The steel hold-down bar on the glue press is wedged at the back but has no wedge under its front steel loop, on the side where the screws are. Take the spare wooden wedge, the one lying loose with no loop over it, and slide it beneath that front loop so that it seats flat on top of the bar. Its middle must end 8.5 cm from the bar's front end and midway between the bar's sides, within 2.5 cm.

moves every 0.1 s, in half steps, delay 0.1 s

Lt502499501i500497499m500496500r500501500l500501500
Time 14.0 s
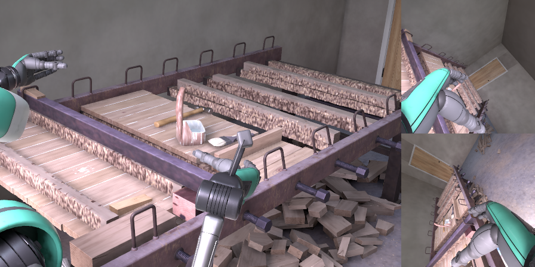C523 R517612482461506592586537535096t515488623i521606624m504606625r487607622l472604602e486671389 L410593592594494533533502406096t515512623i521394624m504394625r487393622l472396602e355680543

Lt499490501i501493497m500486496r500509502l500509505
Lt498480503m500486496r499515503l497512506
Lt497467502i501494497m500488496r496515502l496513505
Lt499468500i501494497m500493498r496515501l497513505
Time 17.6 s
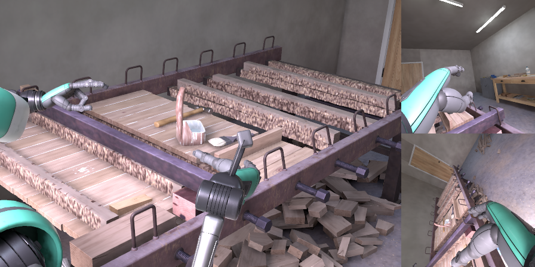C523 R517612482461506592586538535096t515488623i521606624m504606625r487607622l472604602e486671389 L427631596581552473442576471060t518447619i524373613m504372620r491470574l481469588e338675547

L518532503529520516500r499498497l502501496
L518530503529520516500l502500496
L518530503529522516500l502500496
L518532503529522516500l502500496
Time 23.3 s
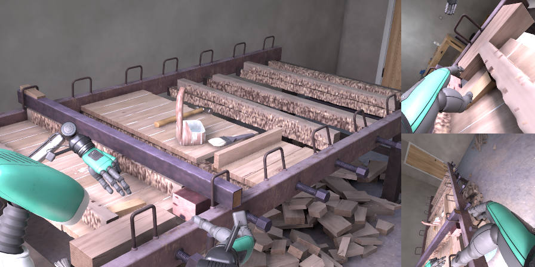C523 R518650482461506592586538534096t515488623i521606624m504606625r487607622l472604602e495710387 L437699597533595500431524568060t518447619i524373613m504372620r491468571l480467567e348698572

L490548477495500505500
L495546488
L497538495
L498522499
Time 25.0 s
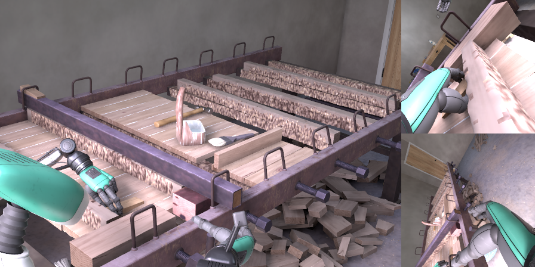C523 R518650482461506592586538534096t515488623i521606624m504606625r487607622l472604602e495710387 L436710593530595497430524567036t520447617i521394623m503399627r491468571l480467567e344701570

Lt503483490i501514503m501515500
Lt502479488
hold
L498502499
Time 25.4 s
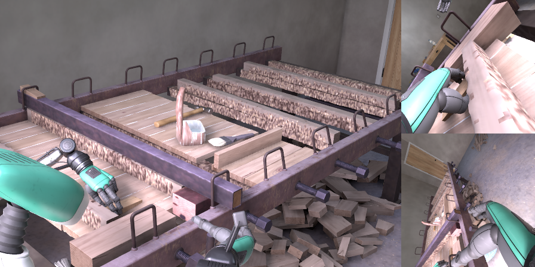C523 R517650482461506592586538534096t515488623i521606624m504606625r487607622l472604602e495710387 L436710593530595497430524567035t521447618i522395623m503400627r491468571l480467567e344701570

L498482499
L499460498
L504434493
L512420487500498500500e521472514
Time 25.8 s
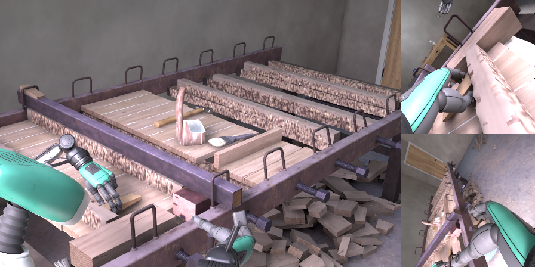C523 R517650482461506592586538534096t515488623i521606624m504606625r487607622l472604602e495710387 L436703592530595497430524567035t522447619i522395623m503400627r491468571l480467567e346699571

L526416472500494500500
L537426462500490500500
L527454470
L509482488
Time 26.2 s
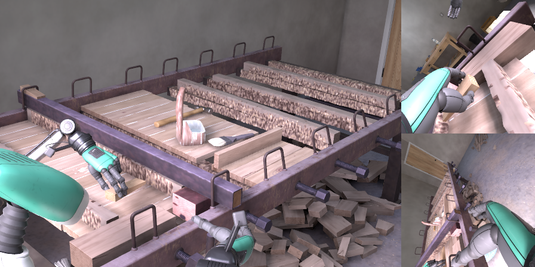C523 R518650482461506592586538534096t515488623i521606624m504606625r487607622l472604602e495710387 L441689586529596499427523564034t522447619i522395623m503400627r491468571l480467567e351695573

hold
hold
L528490478500492500500
L559480456502484501500
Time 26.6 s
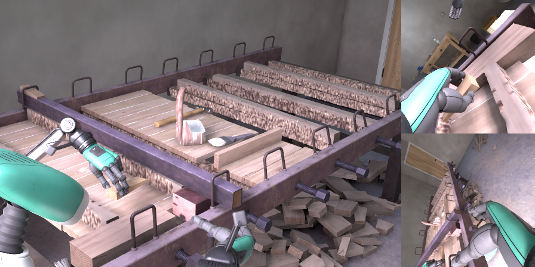C523 R517650482461506592586538534096t515488623i521606624m504606625r487607622l472604602e495710387 L443688585530596499425524562034t522447619i522395623m503401627r491468571l480467566e352695573

L580472438502480501500
R500500500 L586470433502478501500
L589470430504476501500
L591470429504474501500
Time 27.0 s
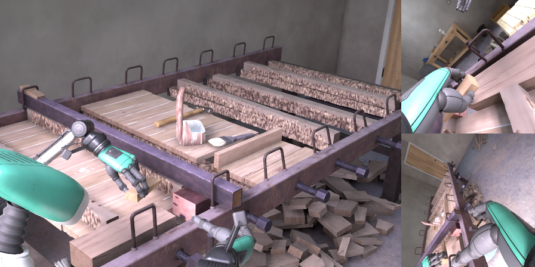C523 R517650482461506592586538534096t515488623i521606624m504606625r487607622l472604602e495710387 L460683572528596505416521550034t522447619i522395623m503400627r491468571l480467566e364693575

L591470429502474501500e574470503
L590470431502476501500
L592472433502476501500
L595472436502474501500
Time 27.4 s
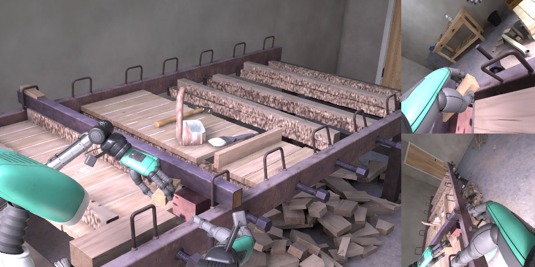C523 R517650482461506592586538534096t515488623i521606624m504606625r487607622l472604602e495710387 L479677559525596511408519535034t522447619i522395623m503400627r491468571l480467566e380686574

L598476441502472501500
L602480448502470501500
L608484458501468498500
L612488467499468498500
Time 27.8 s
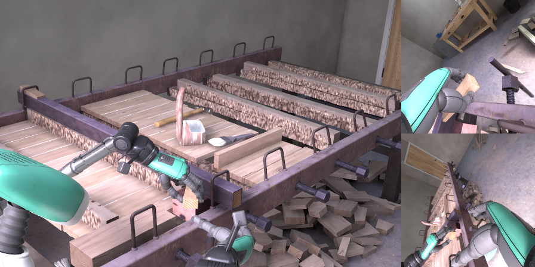C523 R517650482461506592586538534096t515488623i521606624m504606625r487607622l472604602e495710387 L499673548521596517403518515034t522447619i522395623m503400627r491468571l480467566e400678567

L613492480498466499500
L612496492498464499500
L603502510497464497500e568454431
L590508528497468497500e552448435
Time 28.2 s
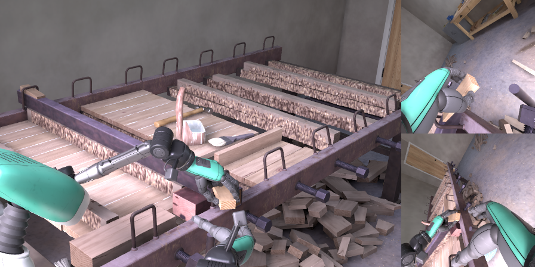C523 R518650482461506592586538534096t515488623i521606624m504606625r487607622l472604602e495710387 L522672546516597519402518491034t522447619i522395623m503400627r491468571l480467566e417669553

L570508541499472498500e536448443
L550508544501476498500e528456449
L527504530e516476471
L509500513501494498500
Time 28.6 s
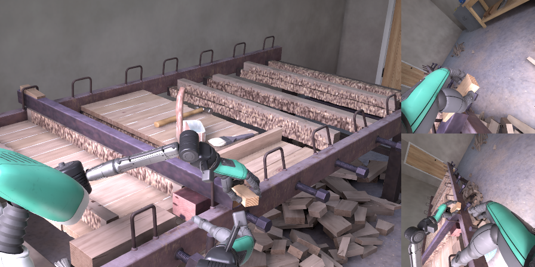C523 R518650482461506592586538534096t515488623i521606624m504606625r487607622l472604602e495710387 L533674553514597520405518476034t522447619i522395623m503400627r491468571l480467566e423660542

L501500504
L499496504
L498498501501500498500
L498498499
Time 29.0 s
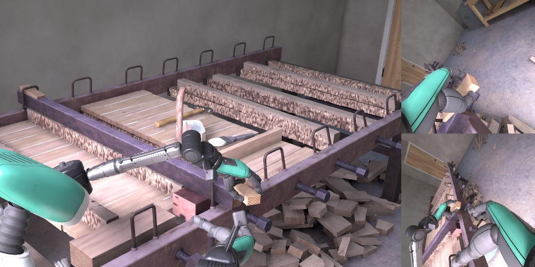C523 R517650482461506592586538534096t515488623i521606624m504606625r487607622l472604602e495710387 L533674554514597520405519475034t522447619i522395623m503401627r491468571l480467566e423660543

hold
L499500502
L492508514499498498500e489502518
L484518531499496496500e474504537
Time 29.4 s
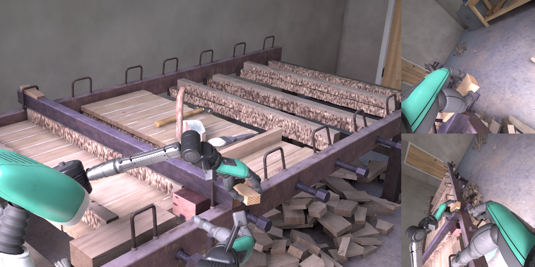C523 R518650482461506592586538534096t515488623i521606624m504606625r487607622l472604602e495710387 L533674555515597520405520475034t522447619i522395623m503401627r491468571l480467566e422660544

L478522546499490496500e471506540
L477520550499486498500
L478512552500478500500
L480506553504474501500
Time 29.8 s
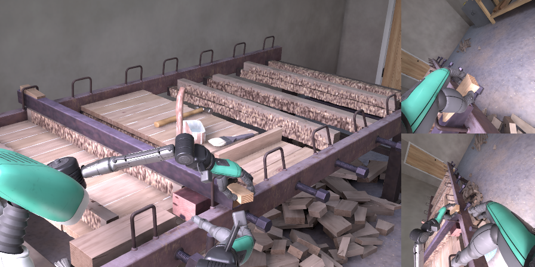C523 R518650482461506592586538534096t515488623i521606624m504606625r487607622l472604602e495710387 L528679565515597521409521465034t522447619i522395623m503401627r491468571l480467566e418662551

L480502553504472501500
L478504552503472503500
L476502552503474503500
L475502547503478503500
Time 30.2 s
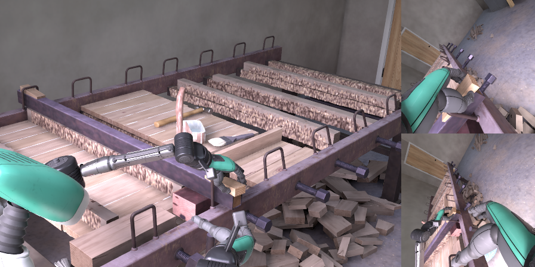C523 R517650482461506592586538534096t515488623i521606624m504606625r487607622l472604602e495710387 L524679574509596525416521450034t522447619i522395623m503401627r491468571l480467566e417661551

L477500541502482501500
L481500532502486501500
L489502518501492502500
hold
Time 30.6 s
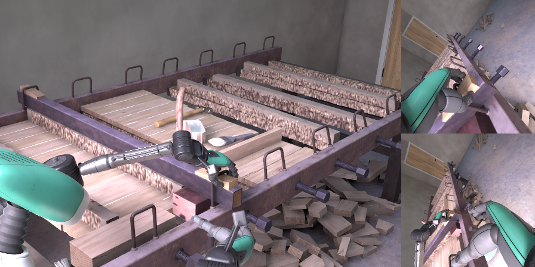C523 R517650482461506592586538534096t515488623i521606624m504606625r487607622l472604602e495710387 L520680582506596527422521441034t522447619i522395623m503400627r491468571l480467566e416661552

hold
hold
Lt494511505i501493497m500492500
Lt489525507m500485497
Lt486528507i502492496m500485497
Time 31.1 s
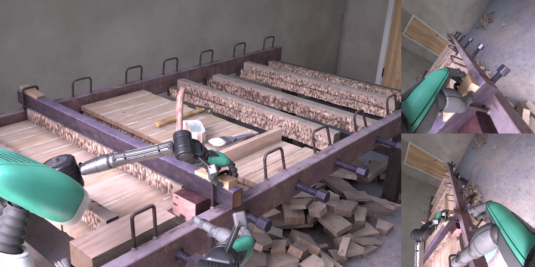C523 R518650482461506592586538534096t515488623i521606624m504606625r487607622l472604602e495710387 L520680583505596527422521440049t517456623i523391621m503394627r491468571l480467566e416661552

Lt492522503i502489495m500485496
Lt501504500i501487494m500486495
L499498498t505494499i500490495m501488495
Lt504492499i499493496m501491496
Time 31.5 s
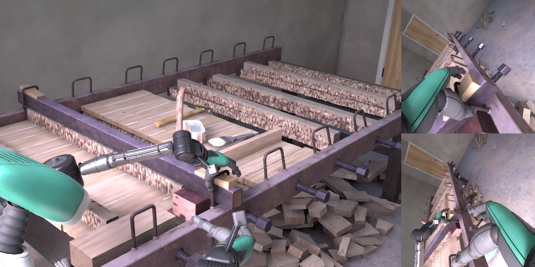C523 R517650482461506592586538534096t515488623i521606624m504606625r487607622l472604602e495710387 L520680583505596528422521441081t513472625i525377615m504375621r491468571l480467566e416661552

Lt502494499i499495497
L500498500i500497498
hold
hold
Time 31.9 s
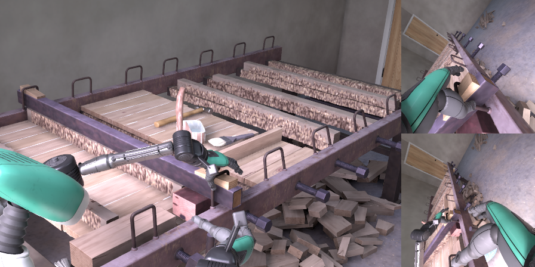C523 R518650482461506592586538534096t515488623i521606624m504606625r487607622l472604602e495710387 L520680583505596527422521440080t515466624i524372612m504370619r491468571l480467566e416661552

hold
L500476492
L498452485e502470486
L493432473
L484426465
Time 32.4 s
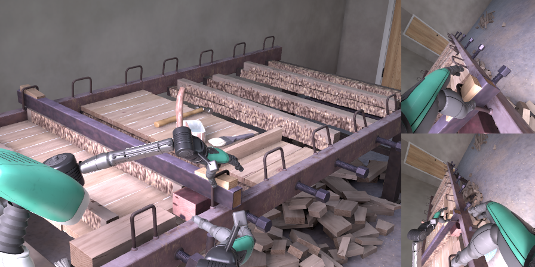C523 R518650482461506592586538534096t515488623i521606624m504606625r487607622l472604602e495710387 L520674581505596527422521441080t515466624i524372612m504370619r491468571l480467566e417656550

L476428450
L466434439
L458440433
L456444433
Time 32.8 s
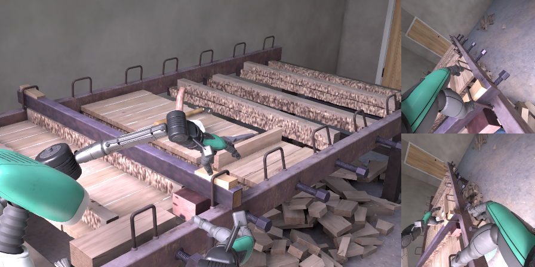C523 R518650482461506592586538535096t515488623i521606624m504606625r487607622l472604602e495710387 L514660570505596528422521441080t515466624i524372612m504370619r491468571l480467566e413650550

L460450438e481472501
L469458446e486474496
L479476468e493480496
L491488487
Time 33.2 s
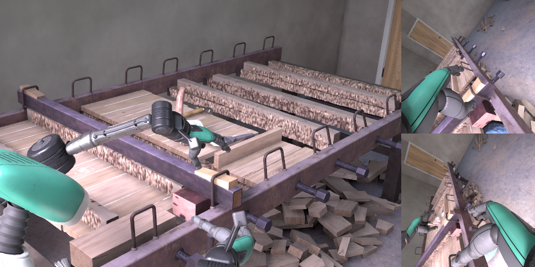C523 R518650482461506592586538534096t515488623i521606624m504606625r487607622l472604602e495710387 L507650558505596528422521441080t515466624i524372612m504370619r491468571l480467566e410645550

hold
hold
hold
hold
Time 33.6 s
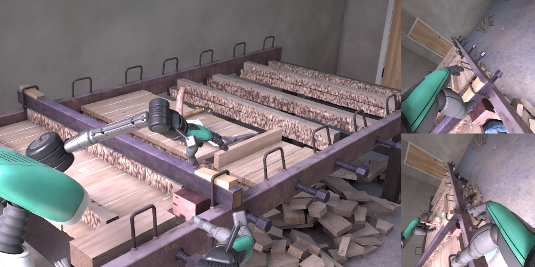C523 R518650482461506592586538534096t515488623i521606624m504606625r487607622l472604602e495710387 L506650558505596528422521440080t515466624i524372612m504370619r491468571l480467566e410645550

hold
hold
hold
hold
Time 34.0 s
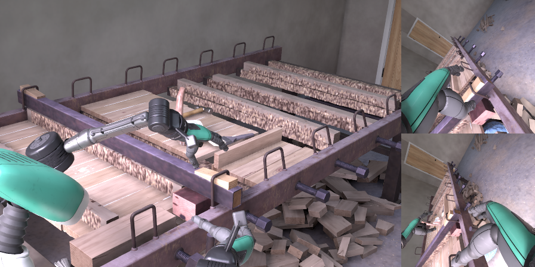C523 R518650482461506592586538534096t515488623i521606624m504606625r487607622l472604602e495710387 L506650558505596528422521440080t515466624i524372612m504370619r491468571l480467566e410645550

hold
hold
hold
hold
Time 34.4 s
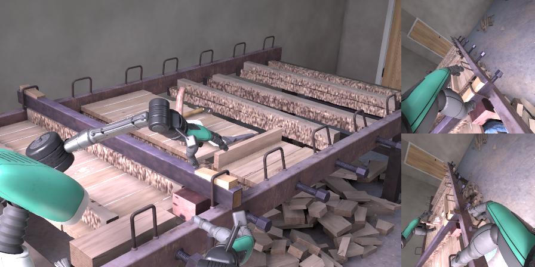C523 R517650482461506592586538534096t515488623i521606624m504606625r487607622l472604602e495710387 L506650558505596527422521440080t515466624i524372612m504370619r491468571l480467566e410645550

done
